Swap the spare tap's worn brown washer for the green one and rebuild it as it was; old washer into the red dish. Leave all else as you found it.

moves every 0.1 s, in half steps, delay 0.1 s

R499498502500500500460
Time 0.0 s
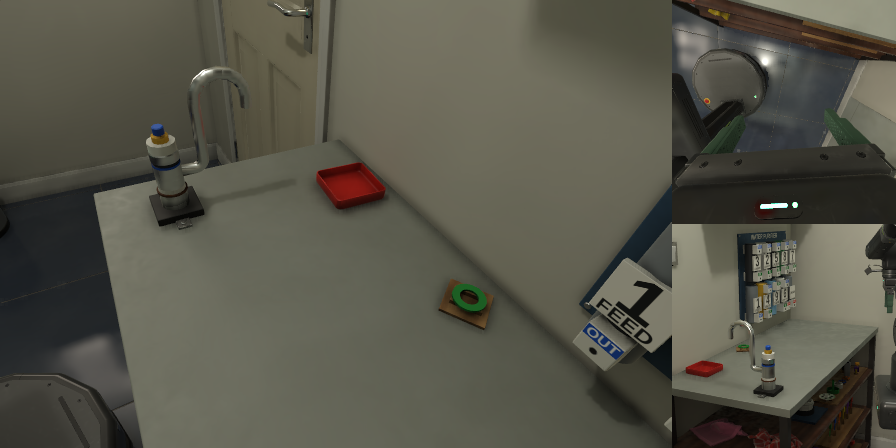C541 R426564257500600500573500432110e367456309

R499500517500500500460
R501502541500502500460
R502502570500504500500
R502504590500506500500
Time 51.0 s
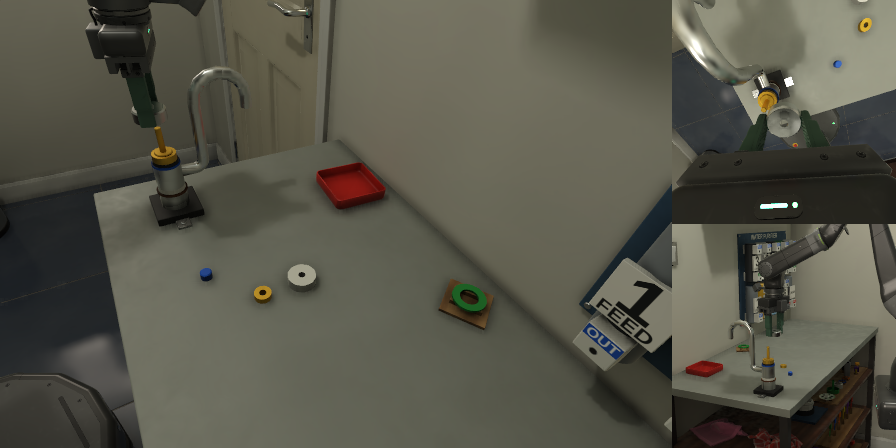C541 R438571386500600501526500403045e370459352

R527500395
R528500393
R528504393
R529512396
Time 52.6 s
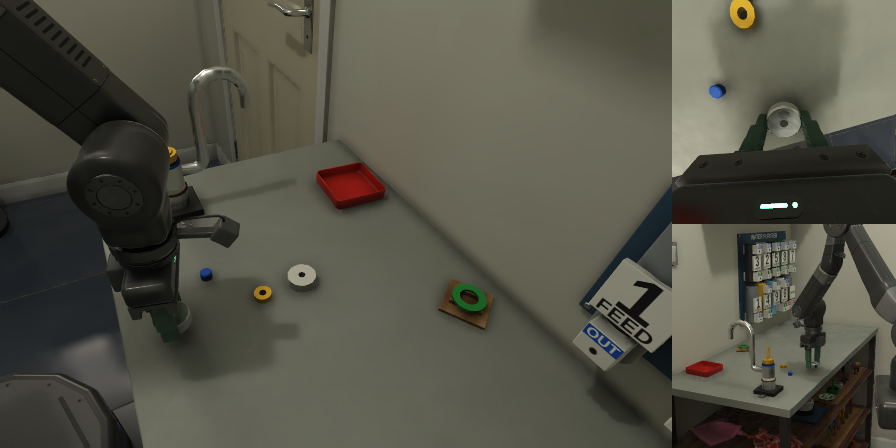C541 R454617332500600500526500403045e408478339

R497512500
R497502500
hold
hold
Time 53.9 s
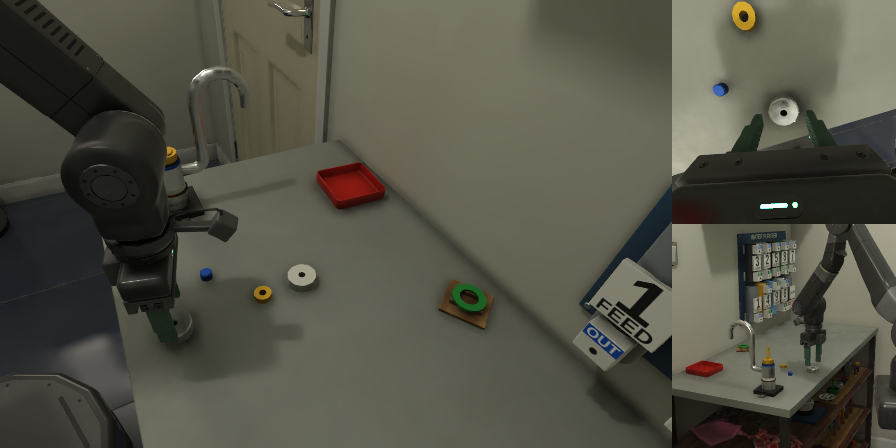C541 R453611332500600500524500403058e405475339

R494394511500520500500
R492398524500522500500
R487404540500524500500
R480418560500524500500
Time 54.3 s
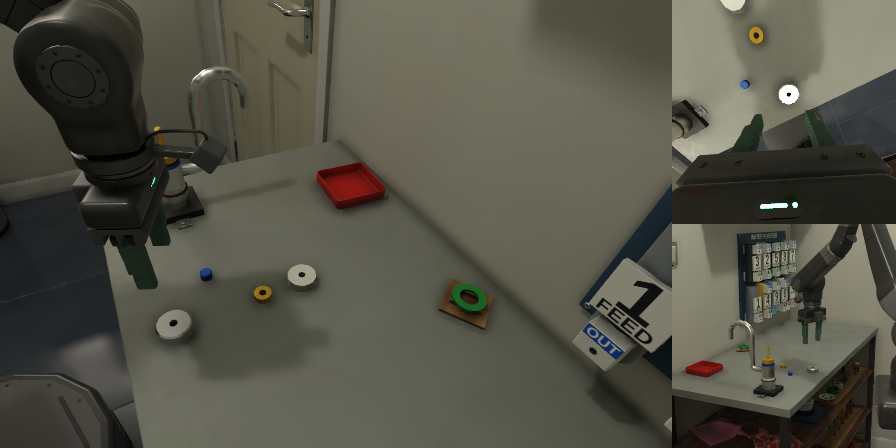C541 R452588335501600500509500400058e389464337

R475436579500526500500
R473456592500526500500
R471474598502524501500
R469488600502520501500
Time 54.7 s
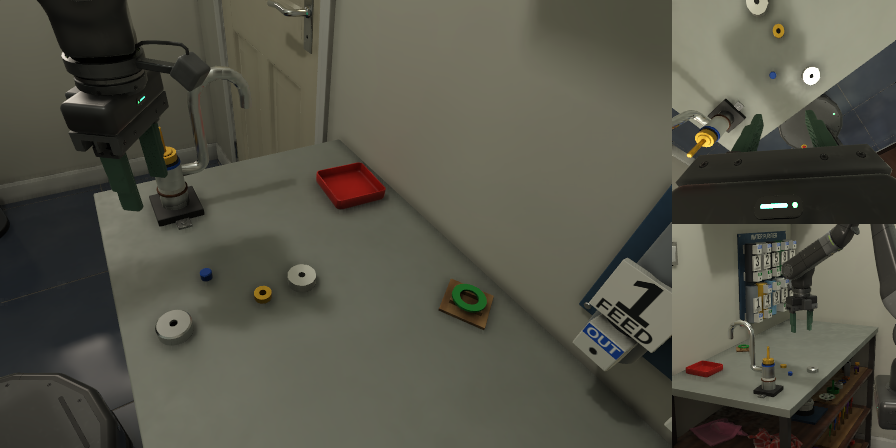C541 R447575353501600500489500401058e376459341

R468496601500518500500
R467500603500518500500
R467500603502518501500
R469500600502518501500
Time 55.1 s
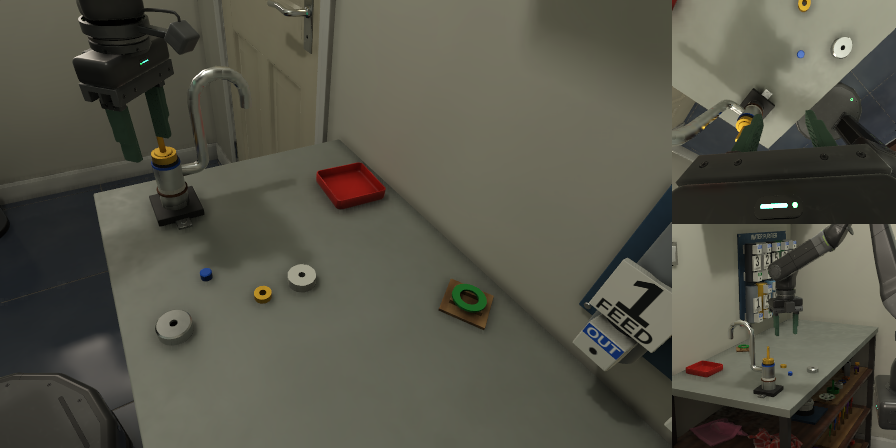C541 R440575376500600499475499403058e372459348

R473504595502518501500
R476520577503514500500
R484548551
R490564523500502500500
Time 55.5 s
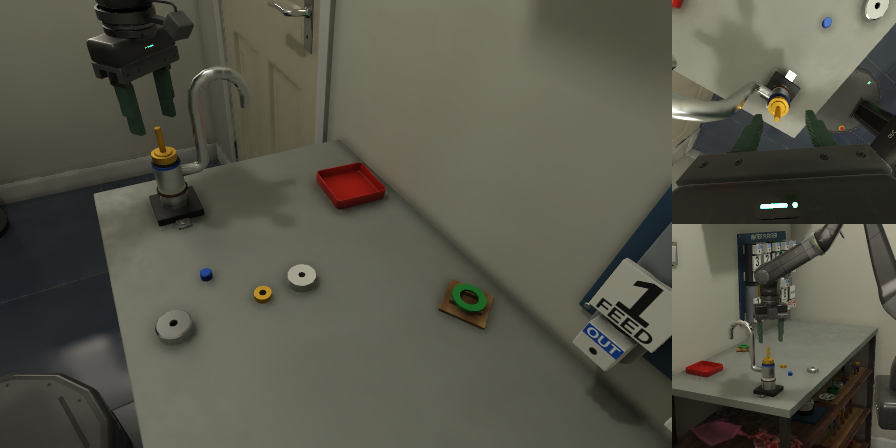C541 R435578395500600500464500407058e372461357

R495568506
R498558499
R500540497
R500522497
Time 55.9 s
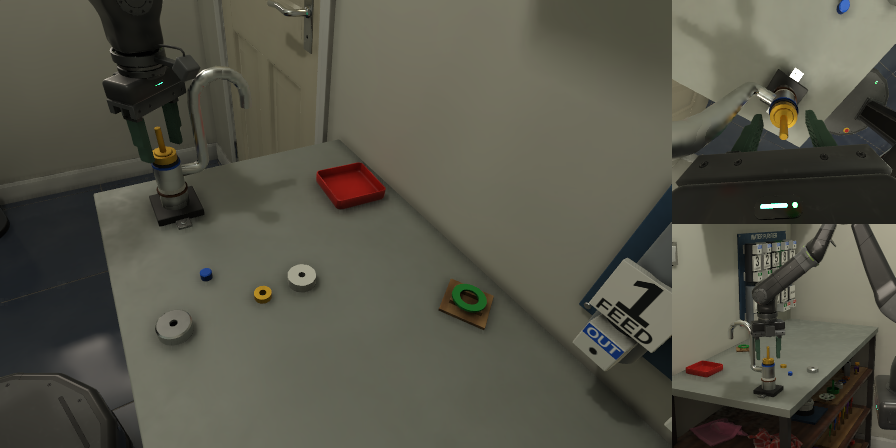C541 R434592396500600499464499407058e378466365

R498508499
hold
R498498499
hold
R498500499500500500460
R498498499500500500460
R498498499500500500460
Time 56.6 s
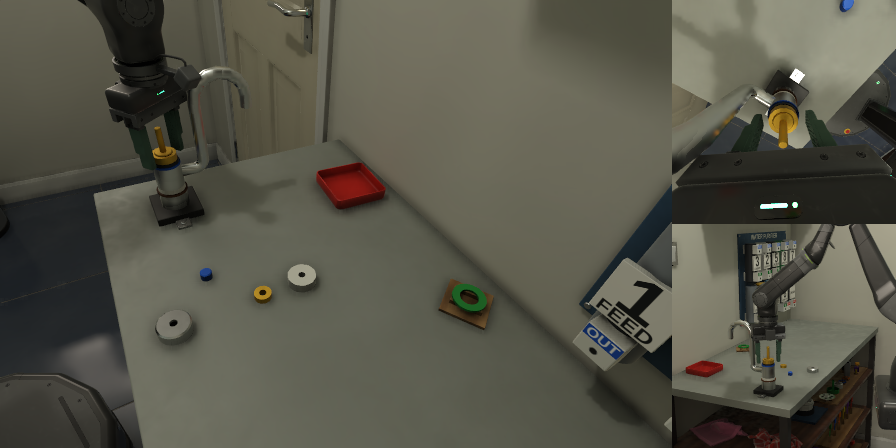C541 R434594396500600500464500407058e379467366

hold
R498500499501500498460
hold
R500498497500474500500
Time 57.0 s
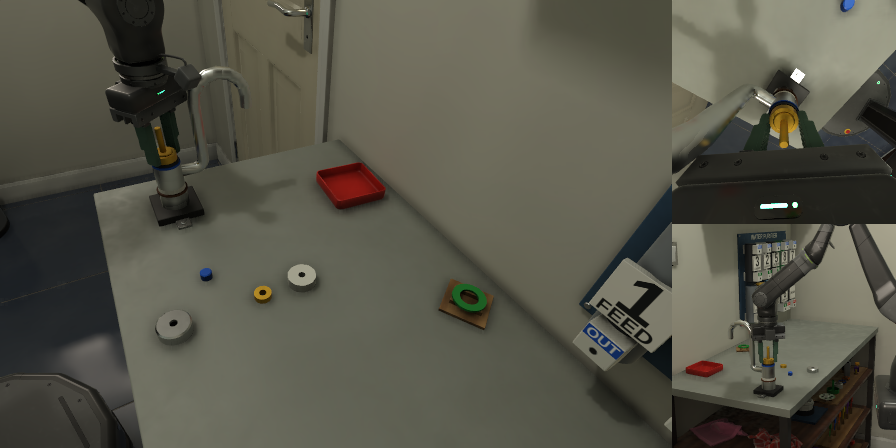C541 R434594397500600500464500407038e379467366

R500498497500426500500
R497498498500392500500
R497498498500382500500
R497498498500382500500
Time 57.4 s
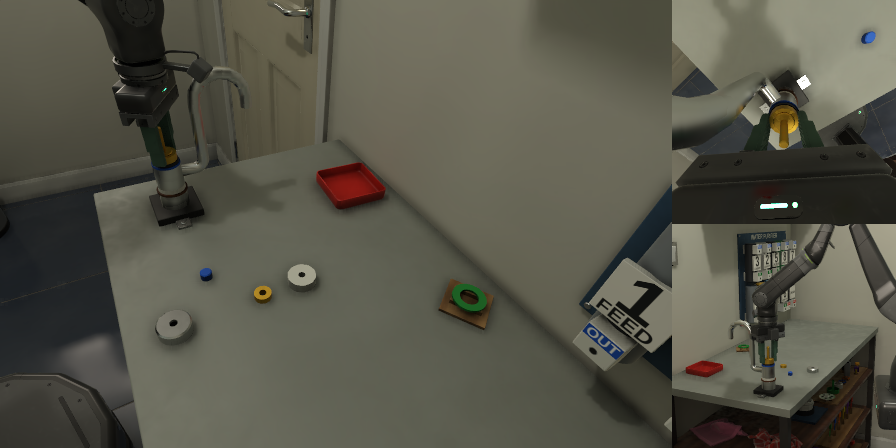C541 R434594397500600500510500401037e379467366

R497498498500380500500
R497498498500380500500
R498498496500380500500
R498498496500408500500
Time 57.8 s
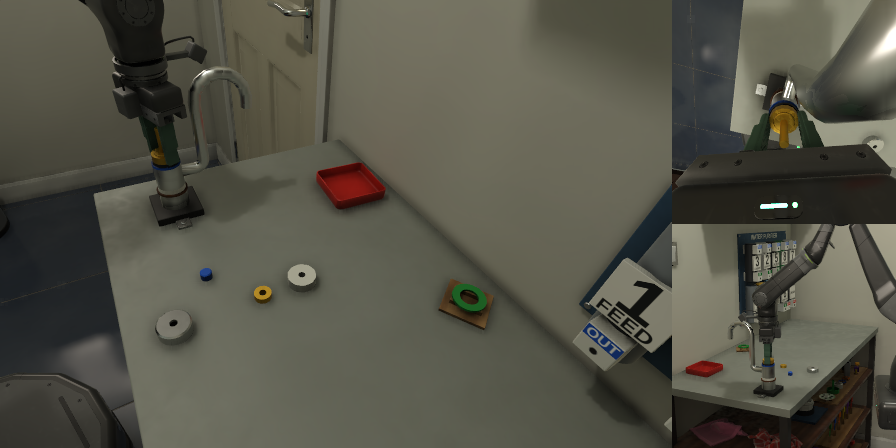C541 R434594397500600500584500446037e379467366

R498498496498456499500
R498500496498488499500
hold
hold
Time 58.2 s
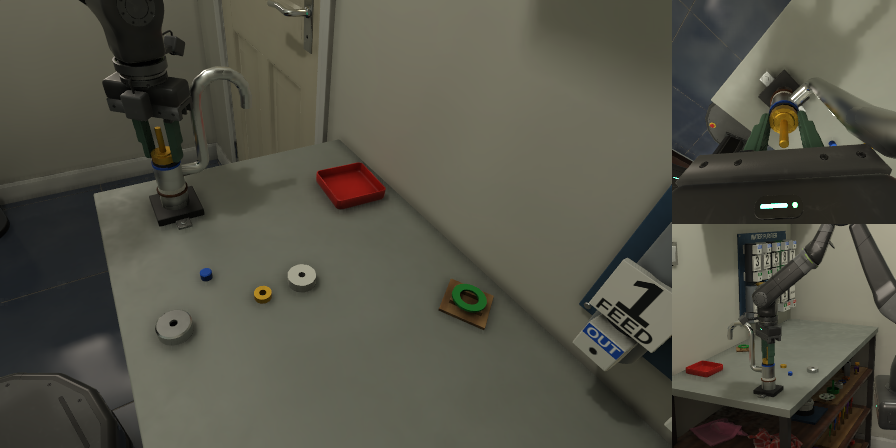C541 R434594397500600500599500484037e379467366

R498498499500500500500
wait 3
R500498497500500500510
R498500496500508500509
R498500496500550500500
R498500496500594500500
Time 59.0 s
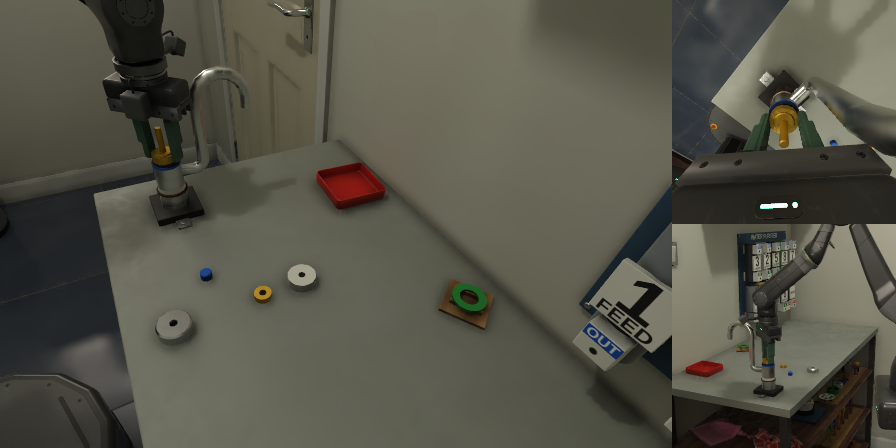C541 R434594397500600500597500478039e379467366

R498498499500614500500
R500498500500618500500
R500498500500618500500
R498498499500618500500
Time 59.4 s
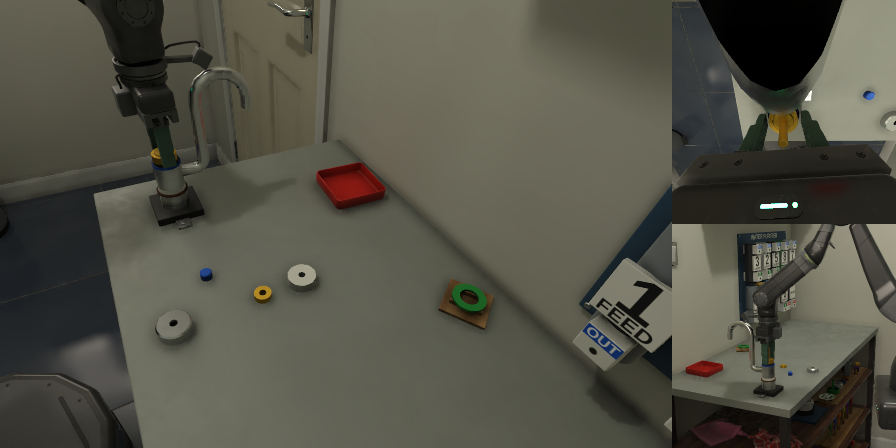C541 R434594396500600500548500412046e379467366

R498498499500618500500
R498498499500610500500
R498500499500570500500
hold
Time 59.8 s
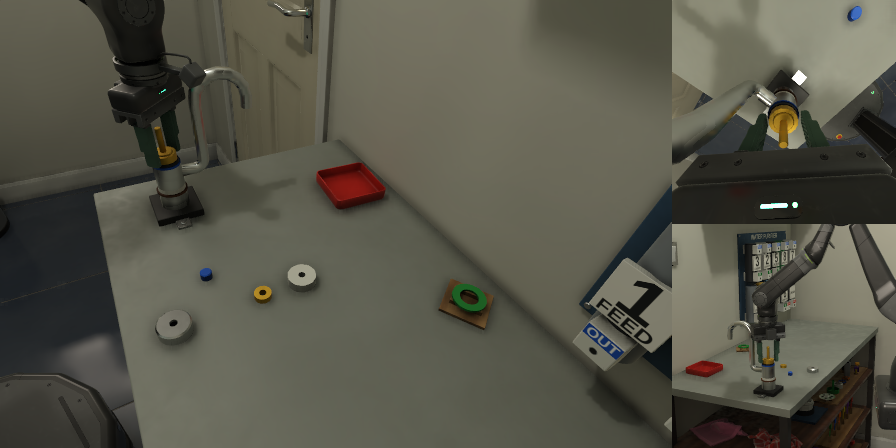C541 R434594396500600500468500405046e379467366

hold
hold
R498498499501500498460
R498498499501492498460
R498498499500450500460
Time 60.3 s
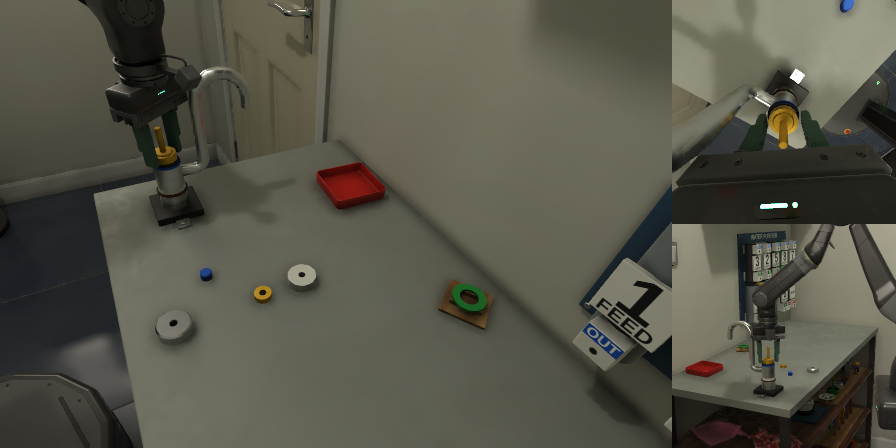C541 R434594396500600500464500407046e379467366

R498498499500406500500
R498498499500386500460
R497498498500382500490
R497498498500382500490
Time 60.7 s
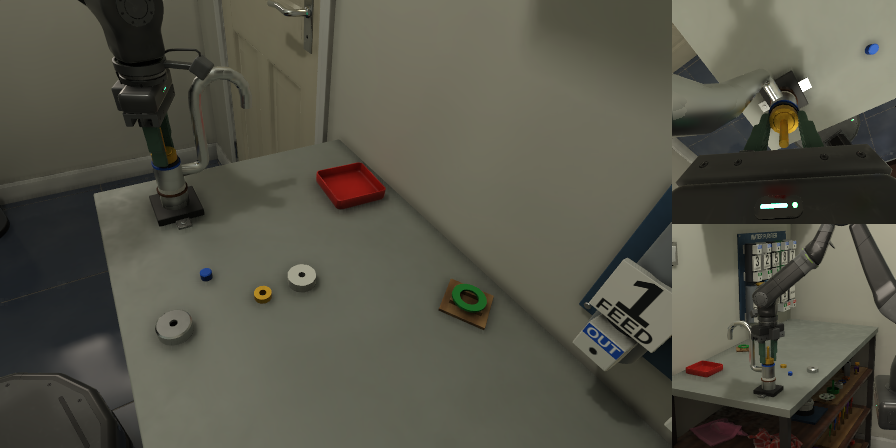C541 R434594397500600500522500402037e379467366

R497498498498382499490
R498498496498382499500
R498498496498390499500
R498498496498430499500
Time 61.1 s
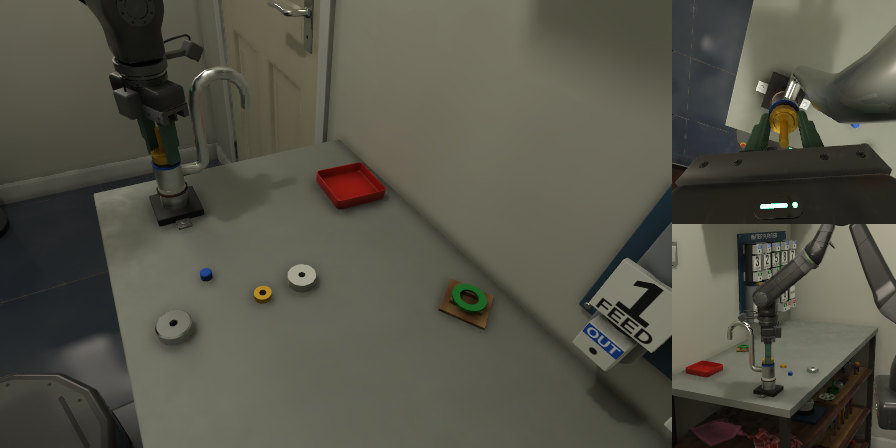C541 R434594397500600501590500455037e379467366

hold
R498498496498496499500
hold
hold
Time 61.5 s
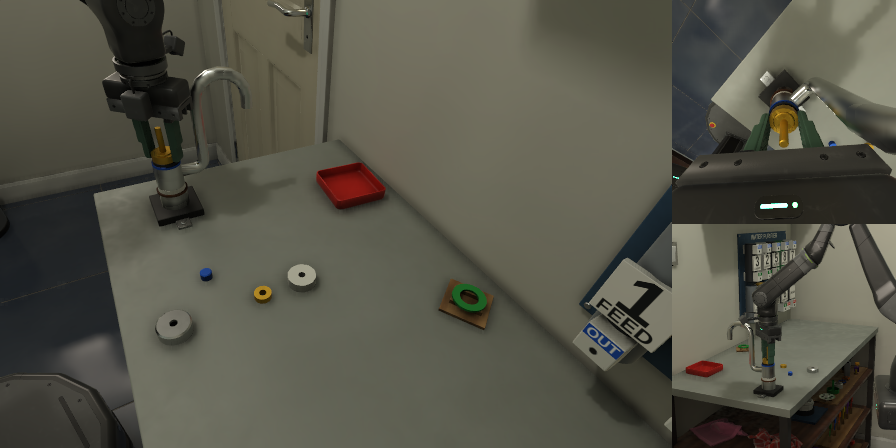C541 R434594397500600501599500485037e379467366

hold
R498498499500500500500
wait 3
R500498497500502500510
R498498496498510499509
R498498496498550499500
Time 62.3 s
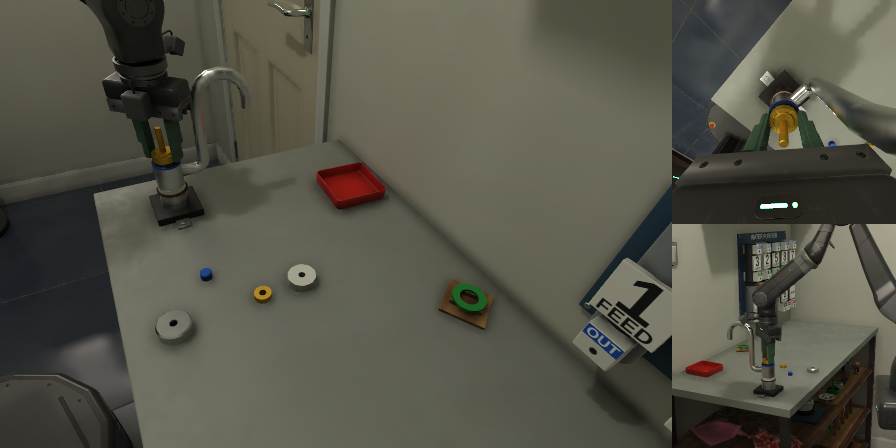C541 R434594397500600501599500484038e379467366

R498498499500594500500
R500500500500614500500
R498500499500618500500
R498498499500618500500
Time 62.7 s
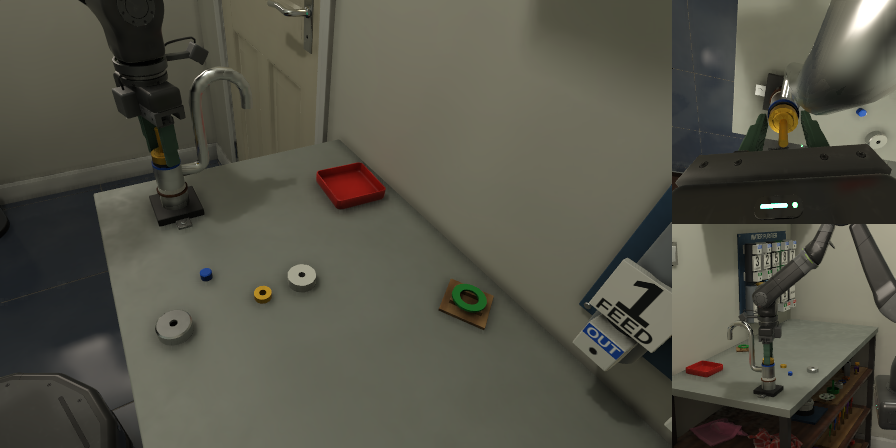C541 R434594396500600500566500425046e379467366

R498498499500618500500
R498500499501620498500
R498500499501610498500
R498498499500568500500
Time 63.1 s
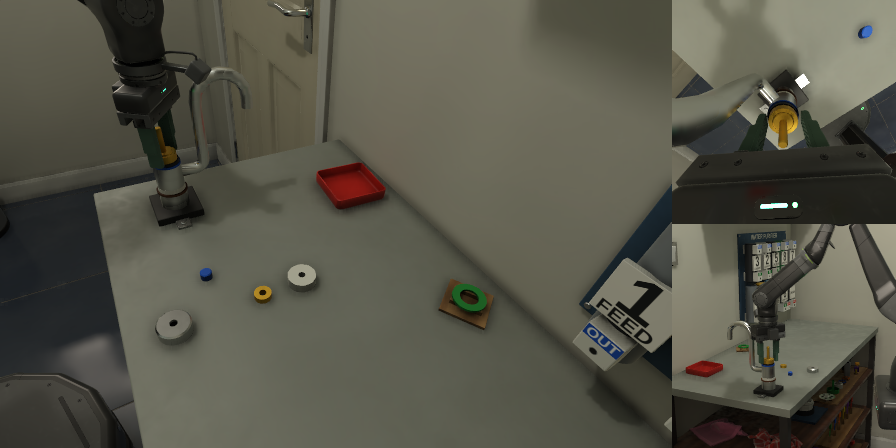C541 R434594396500600500483500401046e379467366

R498498499500524500500
hold
R498498499
R500498500500500500460
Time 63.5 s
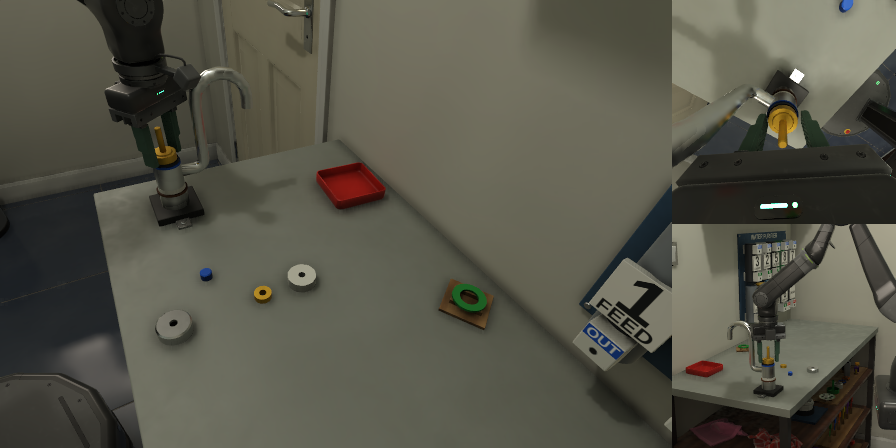C541 R434594396500600500464500407046e379467366

R500498500500500500460
R498498499500492500460
R497498498500450500500
R497498498500406500462
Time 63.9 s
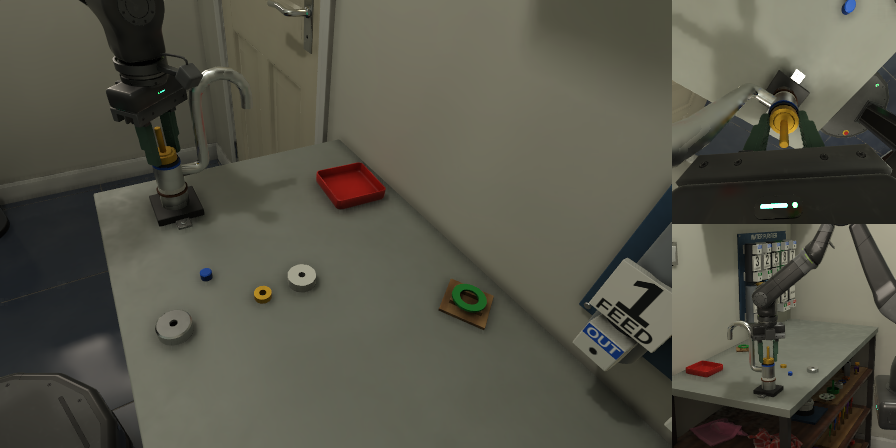C541 R435594397500600500470500404038e379467366

R497498498500386500500
R497498498500380500500
R497498498500380500500
R497498498500380500500
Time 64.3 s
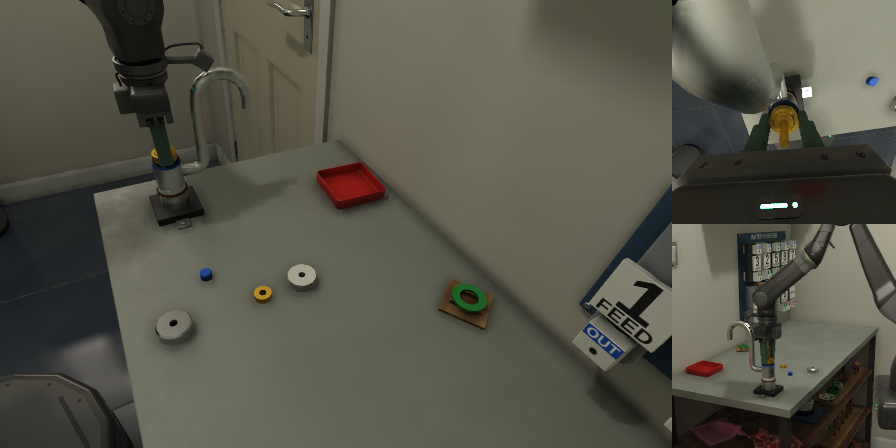C541 R435594397501600500552500415038e379467366

R498498496500380500500
R498498496500390500500
R498498496500432500500
R498500496500474500500
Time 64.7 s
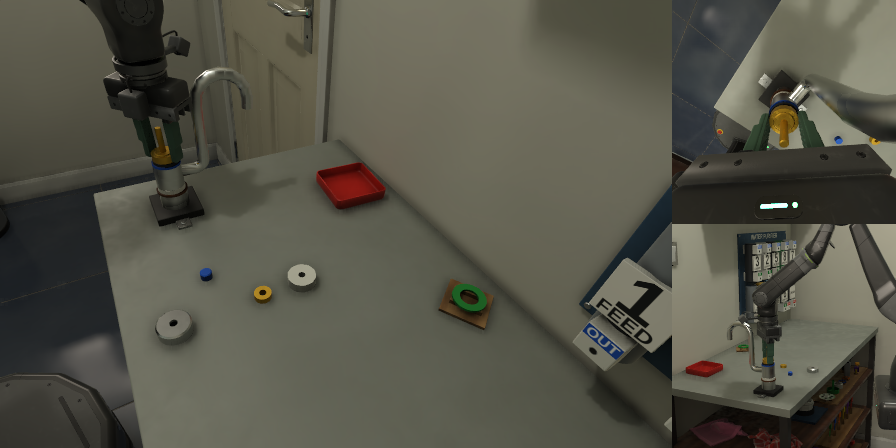C541 R434593397500600501598500480038e379467366

hold
hold
R498498499
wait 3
R500498497500500500510
R498500496497510500508
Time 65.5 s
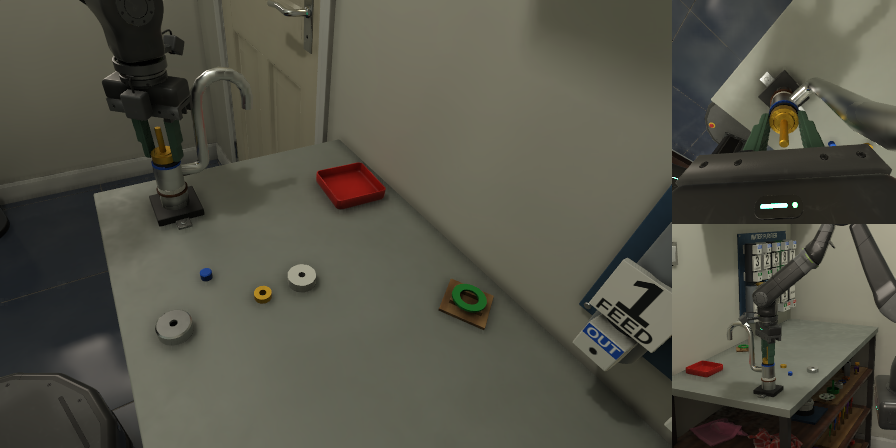C541 R434593397500600501599500485038e379467366

R498500496497550500500
R498500496500594500500
R500498497500614500500
R498498499500618500500
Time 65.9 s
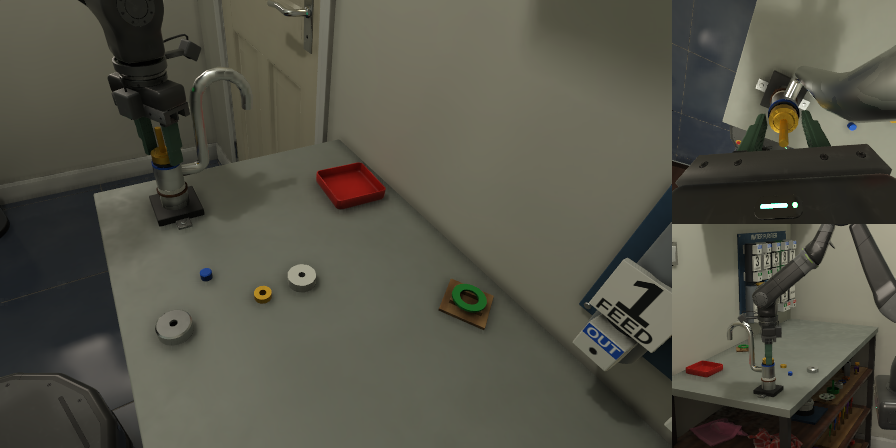C541 R434594396500600500581500441048e379467366

R498498499500618500500
R498498499500618500500
R498498499501618498500
R498500499501610498500
